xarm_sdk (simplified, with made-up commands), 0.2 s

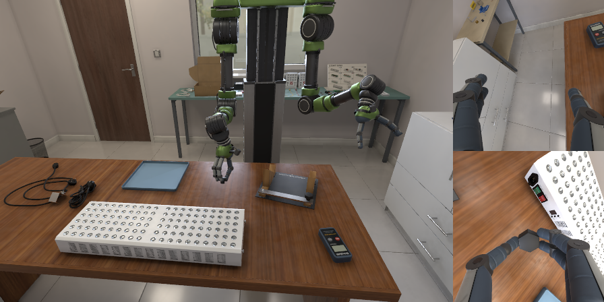R 528 -247 124, 48 -9 -87, 68 -59 43, 27, tips 0 -22 145, 12 22 147, -12 22 147. L 492 400 274, 64 28 -72, -3 -92 -38, 126, tips 0 75 145, 12 -74 147, -12 -74 147. Base. Camera 1424 -205 704, -89 -2 -45, -1 100 -3
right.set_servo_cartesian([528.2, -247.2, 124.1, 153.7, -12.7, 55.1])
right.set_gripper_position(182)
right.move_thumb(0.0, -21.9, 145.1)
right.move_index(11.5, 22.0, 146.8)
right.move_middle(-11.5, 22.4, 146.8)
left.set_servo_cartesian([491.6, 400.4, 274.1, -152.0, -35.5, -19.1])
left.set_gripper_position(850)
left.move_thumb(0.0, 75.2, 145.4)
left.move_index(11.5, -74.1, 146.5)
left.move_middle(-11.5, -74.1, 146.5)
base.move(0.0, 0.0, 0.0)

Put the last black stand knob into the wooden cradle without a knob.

right.set_servo_cartesian([513.6, -173.4, 123.5, 169.3, -13.9, 36.7])
right.set_gripper_position(81)
right.move_thumb(0.0, -14.4, 143.2)
right.move_index(11.5, 14.5, 144.9)
right.move_middle(-11.5, 14.8, 144.9)
left.set_servo_cartesian([491.7, 400.3, 274.1, -152.0, -35.6, -19.1])
base.move(0.1, 0.2, 0.0)
